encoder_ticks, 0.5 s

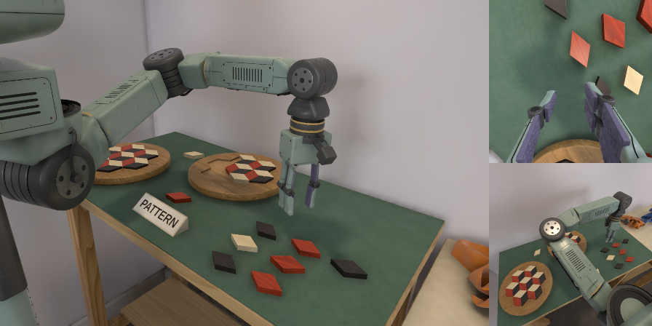R joints -20 108 81 109 70 93 28, 581 -275 933, 0 1 -100, -87 50 1, 42. Torso joints 615. Base. Camera 21 -563 1270, 73 56 -38, 62 -79 3
1824,3279,2965,3292,2839,3107,2370,42,615,0,0,2048

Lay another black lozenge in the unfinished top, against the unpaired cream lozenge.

2024,3288,3019,3191,2849,3084,2277,42,615,0,0,2048
